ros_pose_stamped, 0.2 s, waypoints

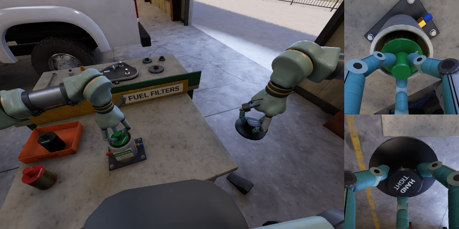R 379 -358 225, 1 0 -100, 95 -33 1, 40, tips 0 -26 145, 27 16 146, -22 15 145. L 460 158 154, 0 0 -100, 2 -100 0, 20, tips 0 17 146, 14 -9 146, -18 -10 146. Base. Camera 106 -13 612, 69 -10 -72, -15 -99 0
right_pose: {position: {x: 0.3788, y: -0.3579, z: 0.2250}, orientation: {x: 0.814, y: 0.581, z: 0.002, w: 0.002}}
right_gripper: {position: 0.0402}
right_thumb: {thumb_x: 0.0000, thumb_y: -0.0261, thumb_z: 0.1449}
right_index: {index_x: 0.0271, index_y: 0.0163, index_z: 0.1456}
right_middle: {middle_x: -0.0220, middle_y: 0.0149, middle_z: 0.1450}
left_pose: {position: {x: 0.4597, y: 0.1576, z: 0.1544}, orientation: {x: 1.000, y: 0.011, z: -0.001, w: 0.001}}
left_gripper: {position: 0.0202}
left_thumb: {thumb_x: 0.0000, thumb_y: 0.0169, thumb_z: 0.1456}
left_index: {index_x: 0.0143, index_y: -0.0091, index_z: 0.1456}
left_middle: {middle_x: -0.0176, middle_y: -0.0102, middle_z: 0.1458}
base: {forward: 0.0000, left: 0.0000, turn_left: 0.000}

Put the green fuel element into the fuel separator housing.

right_pose: {position: {x: 0.3785, y: -0.3579, z: 0.2256}, orientation: {x: 0.814, y: 0.581, z: 0.002, w: 0.002}}
right_gripper: {position: 0.0255}
right_thumb: {thumb_x: 0.0020, thumb_y: -0.0042, thumb_z: 0.1345}
right_index: {index_x: -0.0168, index_y: -0.0058, index_z: 0.1117}
right_middle: {middle_x: 0.0139, middle_y: 0.0055, middle_z: 0.1240}
left_pose: {position: {x: 0.4591, y: 0.1579, z: 0.1335}, orientation: {x: 1.000, y: 0.011, z: -0.001, w: 0.001}}
left_gripper: {position: 0.0275}
left_thumb: {thumb_x: 0.0000, thumb_y: -0.0148, thumb_z: 0.1246}
left_index: {index_x: -0.0232, index_y: 0.0122, index_z: 0.1107}
left_middle: {middle_x: 0.0208, middle_y: 0.0133, middle_z: 0.1108}
base: {forward: 0.0000, left: -0.0001, turn_left: 0.000}
